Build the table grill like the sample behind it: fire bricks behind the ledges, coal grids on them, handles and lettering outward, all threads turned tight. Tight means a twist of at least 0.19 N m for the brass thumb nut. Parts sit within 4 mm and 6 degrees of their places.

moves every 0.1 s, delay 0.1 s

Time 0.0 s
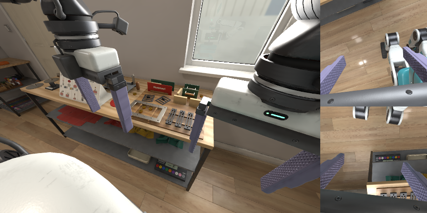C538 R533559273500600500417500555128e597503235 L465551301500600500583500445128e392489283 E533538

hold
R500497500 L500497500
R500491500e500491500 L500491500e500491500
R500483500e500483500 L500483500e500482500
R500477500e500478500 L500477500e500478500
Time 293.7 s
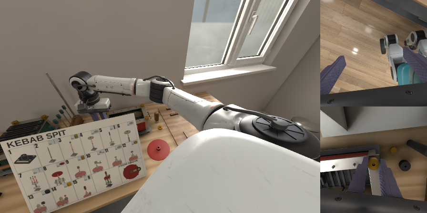C538 R426609343500600501400500504023e501549336 L421550199500600500562500578128e432490125 E448538

R500503499499557500500
R500503500499557500500
R499503500500558501500
R499503500500558501500
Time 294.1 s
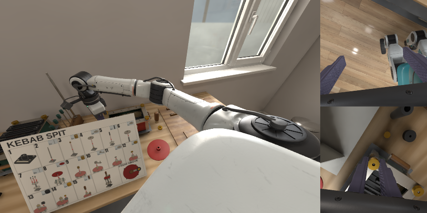C538 R426609343500600501438500578023e501550336 L421550199500600500562500578128e432490125 E448538

R499503500500558501500
R499503500500558501500
R499503500500557501500
R499503500500557501500
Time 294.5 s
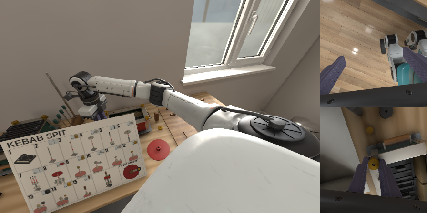C538 R426609343500600501529500596023e500552335 L421550199500600500562500578128e432490125 E448538

R499503500500558501500e499508498
R499503500500558500500
R499503501500558500500
R499503501500558501500
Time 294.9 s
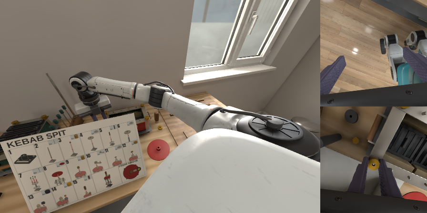C538 R426609343500600501587500549023e500554335 L421550199500600500562500578128e432490125 E448538

R500503501500558501500
R500503501500557501500e498510497
R500503501500557500500
R500503501500558500500
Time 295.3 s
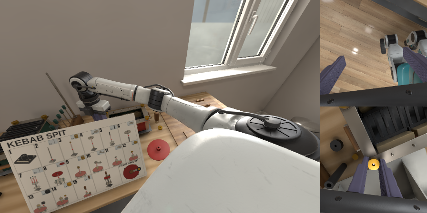C538 R426609343500600501594500466023e499557334 L421550199500600500562500578128e432490125 E448538

R500503501500558501500
R500503501500554501500
R500503501500534500500
R500503500500513500500
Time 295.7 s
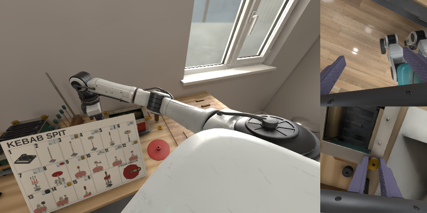C538 R426609343500600501542501409023e499559332 L421550199500600500562500578128e432490125 E448538

hold
hold
R500500500
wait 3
R500500500500500500510
hold
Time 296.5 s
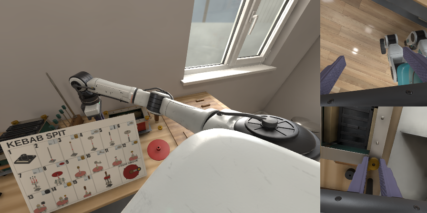C538 R426609343500600501537501407023e499560332 L421550199500600500562500578128e432490125 E448538

hold
hold
R500500500500498500500
R500501500500481500500
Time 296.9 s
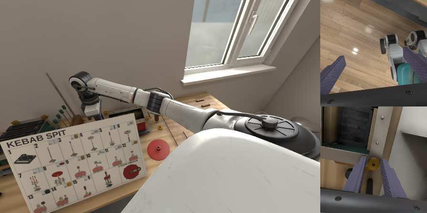C538 R426609343500600501537501407033e499560332 L421550199500600500562500578128e432489125 E448538

R500502501500459500500
R500502501500447500500
R500501500500445500500
R500500500500445500500
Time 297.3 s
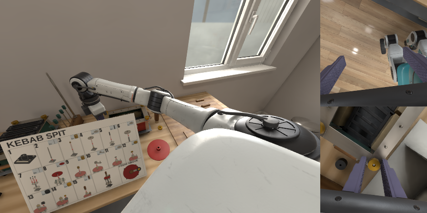C538 R426610343500600500584500446033e499557333 L421550199500600500562500578128e432489125 E448538

R500500500500444500500
R500500500500444500500
R500500500500444500500
R500500500501444500500
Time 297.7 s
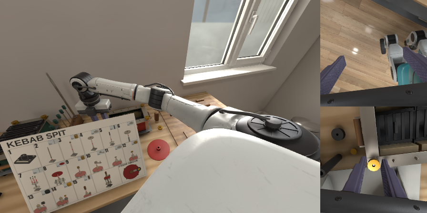C538 R426610343500600500599500517033e500555334 L421550199500600500562500578128e432489125 E448538

R500500500500445500500
R500500500500445500500
R500500500500444500500
R500500500500444500500
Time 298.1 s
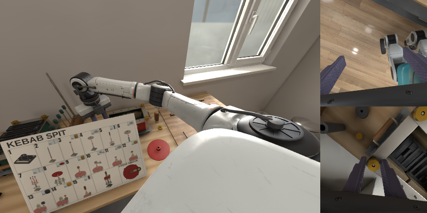C538 R426610343500600500553500585033e501553335 L421550199500600500562500578128e432490125 E448538

R500500500500445500500
R500500500500445500500
R500500500500444500500
R500500500501444500500
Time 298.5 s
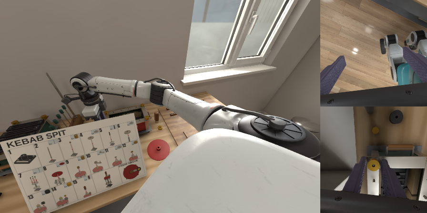C538 R426610343499600500471500596033e501551336 L421550199500600500562500578128e432490125 E448538

R500500500501444499500e498500499
R500500500500445499500
R500500500500445500500
R500500500500444500500
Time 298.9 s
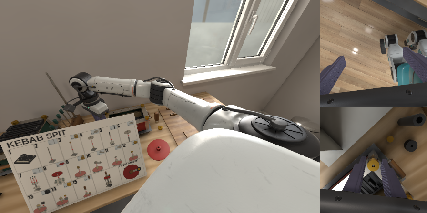C538 R426610343500600501409500542033e501550336 L421550199500600500562500578128e432490125 E448538

R500500500500444499500
R500500500500444499500
R500500500500444500500
R500500500500445500500
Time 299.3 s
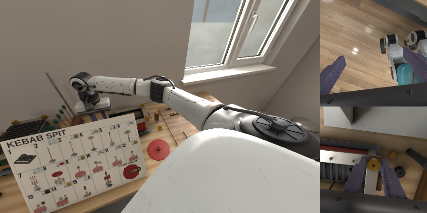C538 R426610343500600500408500460033e501548336 L421550199500600500562500578128e432489125 E448538

R500500500500446500467
R500500500500463500500
R500500500501486500500
hold
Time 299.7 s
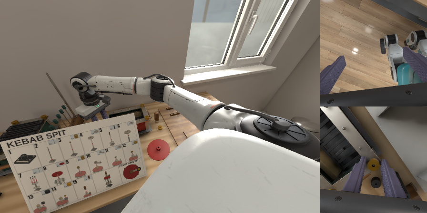C538 R426610343500600500459500409033e501547337 L421550199500600500562500578128e432490125 E448538

R500500500500500500500
hold
hold
hold
R500500500500523500500
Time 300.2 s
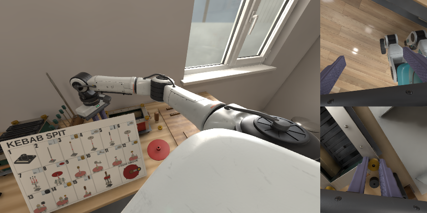C538 R426610343500600501461501408023e501547337 L421550199500600500562500578128e432489125 E448538

R500500500500547500500
R500500500499555500500
R500500500500556501500
R500500500500556501500
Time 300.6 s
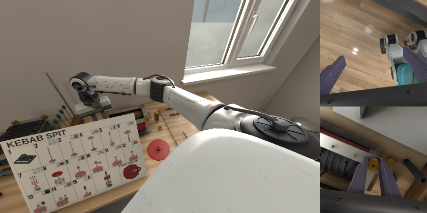C538 R426610343500600501412500452023e501547336 L421550199500600500562500578128e432489125 E448538

R500500500500556501500
R500500500500556501500
R500500500500556501500
R500500500500555501500e500507499
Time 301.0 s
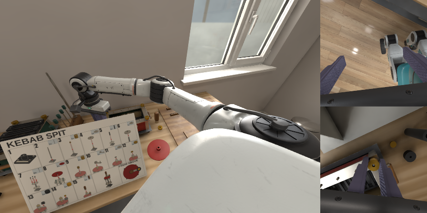C538 R426610343500600501410500544023e501549336 L421550199500600500562500578128e432489125 E448538

R500500500500555501500
R500500500500556501500
R500500500500556501500
R500500500500556501500
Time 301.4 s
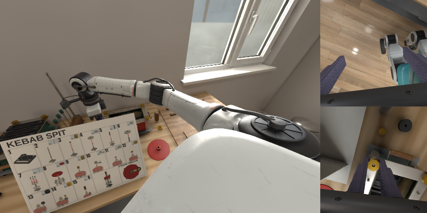C538 R426610343500600500463500593023e501551335 L421550199500600500562500578128e432489125 E448538

R500500500500556501500
R500500500500555501500
R500500500500555501500
R500500500500556500500
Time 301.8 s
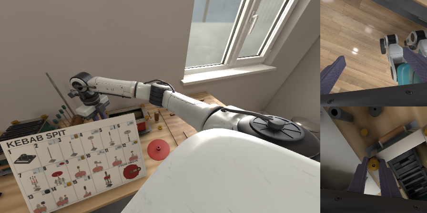C538 R426610343500600500554500584023e501553335 L421550199500600500562500578128e432489125 E448538

R500501500500556500500
R500501500500556500500e499508497
R500501500500556501500
R500501500500556501500
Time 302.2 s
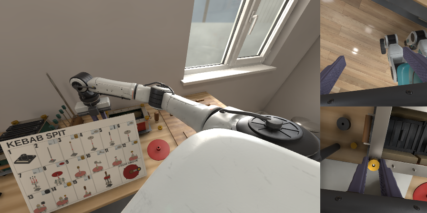C538 R426610343500600500597500526023e500555334 L421550199500600500562500578128e432489125 E448538

R500501500500556500500
R500501500500556500500
R500501500500555501500
R500501500500555501500
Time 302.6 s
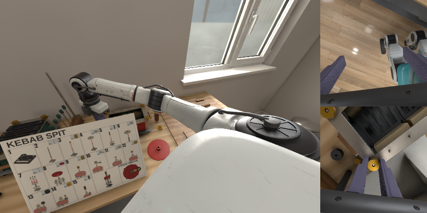C538 R426610343500600501577500436023e500558333 L421550199500600500562500578128e432489125 E448538

R500501500500552500500
R500501500500533500500
hold
hold
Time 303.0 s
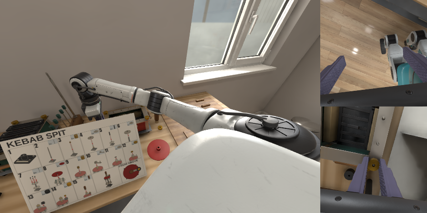C538 R426610343500600501537500407023e499559332 L421550199500600500562500578128e432489125 E448538

R500501500500500500500
hold
R500501500500500500510
hold
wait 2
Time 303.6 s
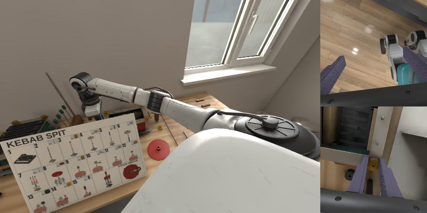C538 R426610343500600501537501407033e499559332 L421550199500600500562500578128e432489125 E448538

R500501500500496500500
R500501500500476500500
R500501500500454500500
R499501501500445500500
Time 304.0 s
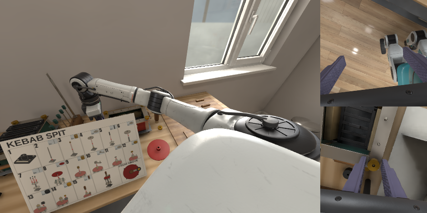C538 R426610343500600501550501414034e499559333 L421550199500600500562500578128e432489125 E448538

R499501502500443500500
R500501501500443500500e501496502
R501501501500443500500
R500501501500444500500
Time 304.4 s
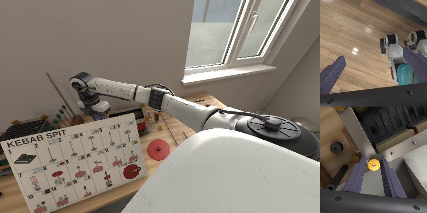C538 R426610343500600500598500480033e500556334 L421550199500600500562500578128e432489125 E448538

R500501501501444500500
R500501501500444500500
R500501501500443500500
R500501501500443500500
